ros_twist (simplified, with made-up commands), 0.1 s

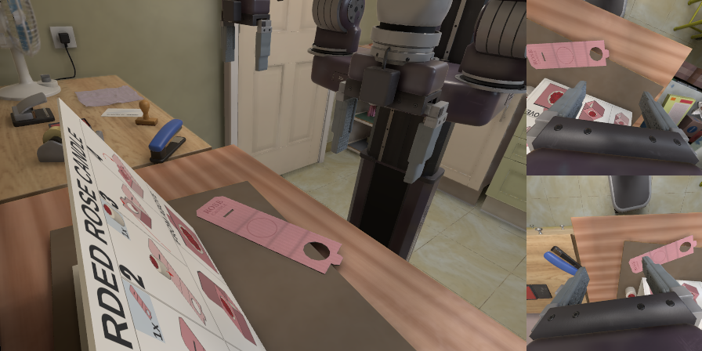R 346 -224 292, 0 0 -100, 0 100 0, 94. L 472 161 251, 0 0 -100, 0 100 0, 94. Base. Camera 849 313 434, -64 -58 -51, -70 72 5

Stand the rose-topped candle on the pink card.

right_twist: {linear: {x: 0.116, y: 0.000, z: -0.069}, angular: {x: 0.08, y: -0.24, z: 0.43}}
right_gripper: {position: 0.094}
left_twist: {linear: {x: -0.020, y: -0.012, z: -0.070}, angular: {x: 0.00, y: 0.00, z: -0.44}}
left_gripper: {position: 0.094}
cmd_vel: {linear: {x: 0.000, y: 0.000}, angular: {z: 0.00}}
